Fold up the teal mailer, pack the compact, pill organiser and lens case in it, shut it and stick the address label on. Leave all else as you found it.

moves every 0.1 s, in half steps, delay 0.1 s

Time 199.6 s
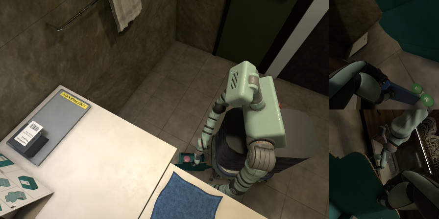C561 R546878339466594500491496400000t513535604i518544605m504545605e588792412 L553907298510599503596491473010t514473604i519451605m503450605e597794283

R502500495496500501500 L500496523503502501500
L500494523503502501500
R501496497 L500494523503502501500
L500496523503502501500
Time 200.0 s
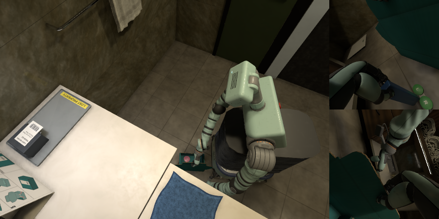C561 R546879338466594498491494401000t513535604i518544605m504545605e588791411 L553907303510599504596492472010t514473604i519451605m503450605e598795285

L500496523503502501500
L500494523503502501500
L500494522503502501500
L500496522502504499500t501483494i498513495m501506497
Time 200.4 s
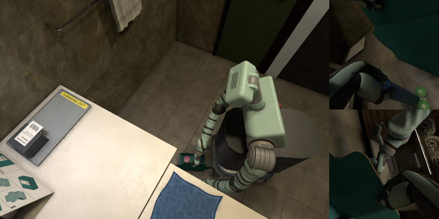C561 R546879337466594498491494401000t513535604i518544605m504545605e588791410 L553907308509599506595493470010t514473604i519451605m503450605e598795287

L500496523
L502496523503502501500
L502496523
L500496522503502501500
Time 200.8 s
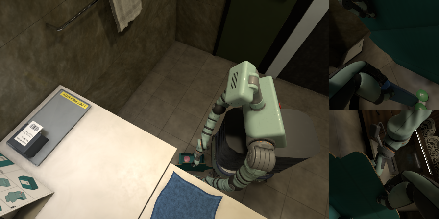C561 R546879337466594498491494401000t513535604i518544605m504545605e588791410 L553907313509599507595494468010t514473604i517451605m504451605e597795290

L501496513
hold
L501494502
hold
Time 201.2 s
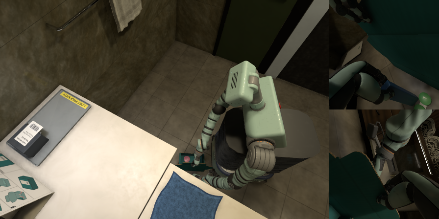C561 R546879337466594498491494401000t513535604i518544605m504545605e588791410 L553907316509599509594495467010t514473604i517451605m504451605e596796291

hold
L499486498
Ri498481490m500492496 L499474496
L505470490498500501500
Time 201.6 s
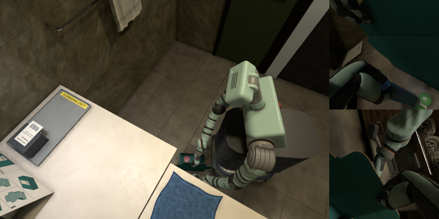C561 R546879337466594498491494401000t513535604i518544605m504545605e588791410 L552906316509599508594495467010t514473604i517451605m504451605e598796290

L514470486t500482494m500505498
L525478488497498499500
L535488491496494495500
Rm501491495 L543494490493492494500
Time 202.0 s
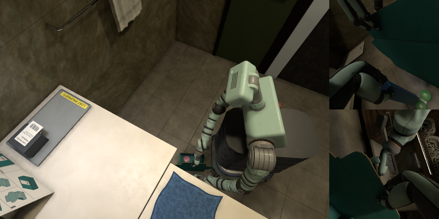C561 R546879337466594498491494401000t512535604i518544605m503545605e588791410 L555901313509599507594494468010t513473604i517451605m504451605e609795285

L544500492494492496500
L532508494497494497500
L520516497497498497500
L510522498
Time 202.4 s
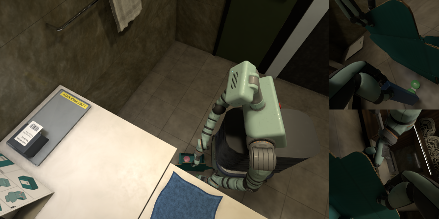C561 R546879337466594498491494401000t512535604i518544605m502545605e587791410 L564902311513599504596489473010t513473604i517451605m503451605e617795288

L502522499
L490512502501500502500
L484500502
L481496501499500503500
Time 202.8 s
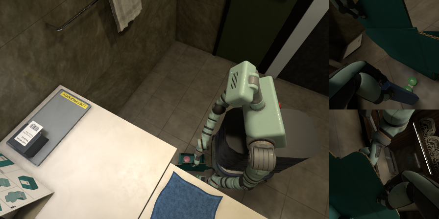C561 R546879337466594498491494401000t512535604i517544605m502545605e587791410 L564907311513599504596489473010t513473604i517451605m503451605e612796290

L477496502500500504500
L477496502501500504500
L479496501501500504500
L477494502
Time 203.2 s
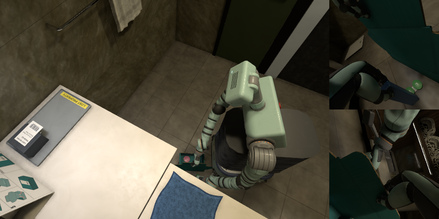C561 R546879337466594498491494401000t512535604i517544605m502545605e587791410 L559907312511599504596491473010t513473604i517451605m503450605e608796291

L482494503501500502500
L488496502
hold
hold
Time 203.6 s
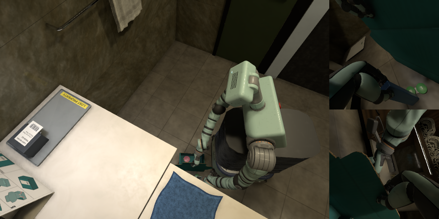C561 R546879337466594498491494401000t512535604i517544605m502545605e588791410 L555907312509599505596493473010t513473604i517451605m503450605e604796291

hold
L502494493501502502500
L503496484503504501500
L499496481
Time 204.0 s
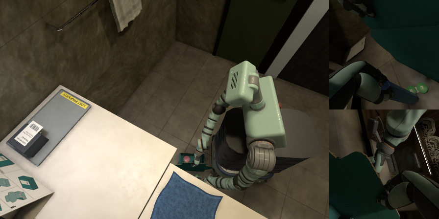C561 R546879337466594498491494401000t512535604i517544605m502545605e588791410 L555907311508600505596493472010t513473604i517451605m503450605e604796290

L493496481503502501500
L491496482
L491496486
L489494500
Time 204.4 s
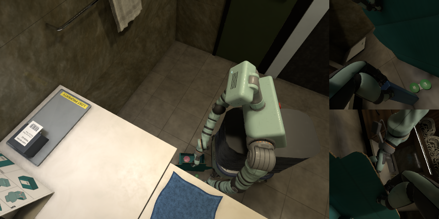C561 R546879337466594498491494401000t512535604i517544605m502545605e588791410 L554907307508599507595494471010t513473604i517451605m503450605e600795286

L492494514
L494496519
L494496519
L493494520
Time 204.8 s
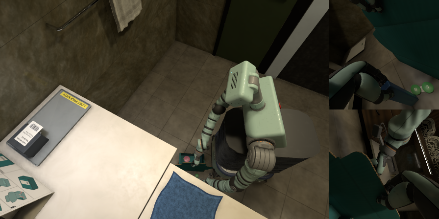C561 R546879337466594498491494401000t512535604i517544605m502545605e588791411 L552907309508599507595494471010t513473604i517451605m503450605e598795288

L493494520
Rt505525487m502490495 L493496520
L493496520
L494496519
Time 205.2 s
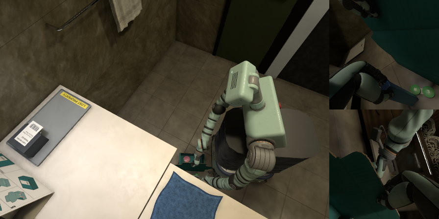C561 R546879337466594498491494401000t512535604i517544605m503545605e588791410 L550907314508599507595494471010t513473604i517451605m503450605e598796291

Rm500492496 L494496519
L494496517500502500500
L493494515
L491494516502504499500
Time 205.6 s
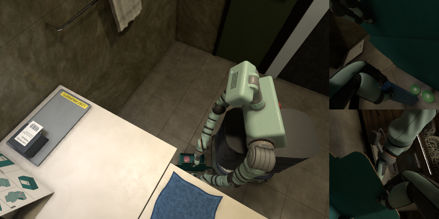C561 R546879337466594498491494401000t513535604i518544605m504545605e588791410 L549907318508599507595494470010t513473604i517451605m503450605e596796294

L492496514502506499500
hold
L499494503
hold
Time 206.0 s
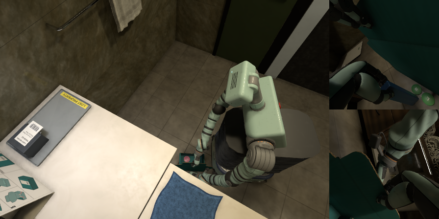C561 R546879337466594498491494401000t513535604i518544605m503545605e588791410 L547907320509599507594494467010t513473604i517451605m503450605e593796295

hold
R503496501496500500500 L505496502502500499500
R503496501494500500500 L509496501503498497500
R501496502492500501500 L509496501
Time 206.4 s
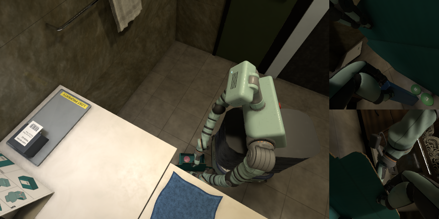C561 R546879337466594496491492401000t513535604i518544605m503545605e587791411 L548907320510599508594494467010t513473604i517451605m503450605e593796295

R501496502492500501500 L507496502502498499500
R501496504492502501500 L505494502
R501496504492502501500 L504494505
R503496501492500501500 L503496507
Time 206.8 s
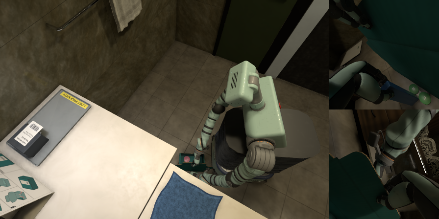C561 R546879337465593491491486401000t513535604i518544605m503545605e587791412 L549907320510599509595493469010t512473604i517451605m503450605e594796294

R503496501494500500500m501491495 L503496507
R501496502496500501500 L501494508
L503494507
L503496507
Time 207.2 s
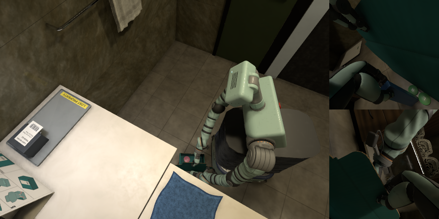C561 R546879337464593487491483402000t513535604i518544605m505545605e587791413 L549907322510599509595493469010t512473604i517451605m503450605e595796295

Rm499492496 L503496507
hold
hold
hold
Rm500491495 L501494502
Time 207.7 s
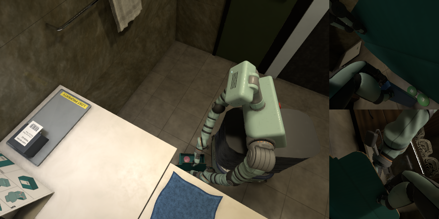C561 R546879337464593487491483402000t513535604i518544605m504545605e587791413 L550907323510599509595493469010t512473604i517451605m503450605e595796296

R502492499 L501492502
R502490499 L501490502
R503490501 L501490504
R501490502 L501490504i500512495m500504498
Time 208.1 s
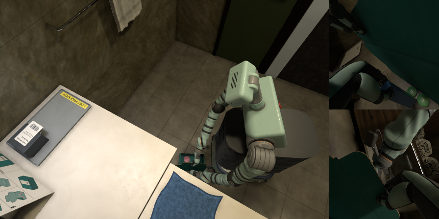C561 R546878337464593487491483402000t512535604i518544605m503545605e587791413 L550906323511599509595493469010t512473604i517451605m503451605e596796295

R500490500m501490494 L501488504
R502488499 L501488502
R503488501 L500488500
R501488502m500491495 L500488500
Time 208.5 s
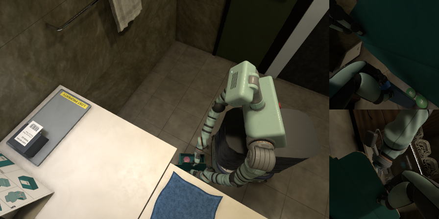C561 R546877337464593487491483402000t513535604i518544605m504545605e588792415 L549904324511599509595493469010t512473604i517451605m503450605e599796294

R501488502 L503486501
R502486499 L503486501
R502486499 L500486500
R500484500 L500486500
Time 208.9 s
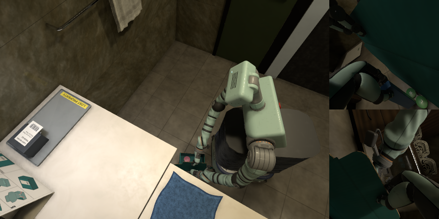C561 R546875337465593487491483402000t513535604i518544605m504545605e588792417 L550902324511599509595493469010t512473604i517451605m503450605e602796293

R501486502 L500486500
R503486501 L500486500
R502486499 L502486499
R502490499 L503488501
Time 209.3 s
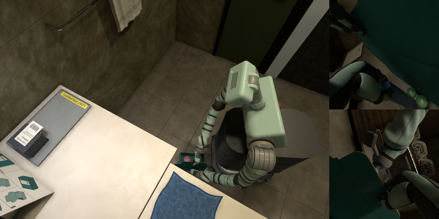C561 R546872337465593487491483402000t513535604i518544605m504545605e589793419 L550900323511599509595493469010t512473604i517451605m503450605e605796291

R502490499 L501492502
R501492502 L501494502
R501496502
L500496500
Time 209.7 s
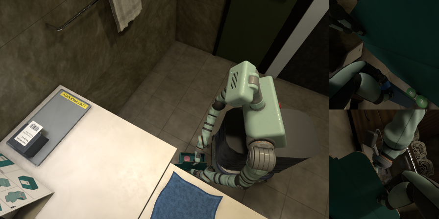C561 R546871337465593487491483402000t513535604i518544605m504545605e589793420 L550899324510599509595493469010t512473604i517451605m503450605e607796291

hold
hold
R503492501 L501494502
R503490501 L501490502
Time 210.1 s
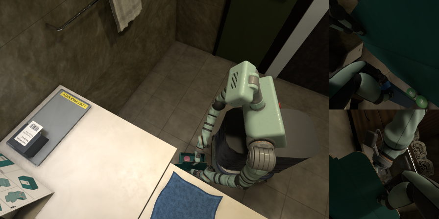C561 R546871337465593487491483402000t513535604i518544605m504545605e589793420 L550899324510599509595493469010t512473604i517451605m503450605e607796291

R500486500 L502486499
R500482500 L502482499
R500480500 L501480502
R500480500 L501480502
